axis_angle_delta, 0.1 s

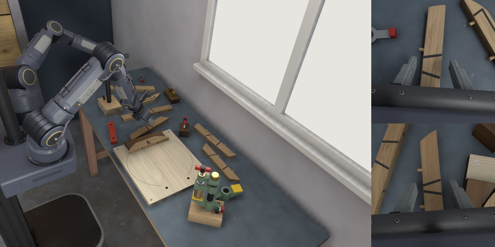R 566 -65 73, 54 13 -83, 23 -97 -1, 56. L 673 344 67, 52 -28 -80, -48 -88 0, 56. Base. Camera -51 -1126 1020, 50 61 -61, 81 -58 9

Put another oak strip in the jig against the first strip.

right position: 0.2 0.5 -1.5; rotation: -0.01 -0.69 0.73 0.5
left position: 0.0 0.0 0.0
base: 0.0 0.0 0.0
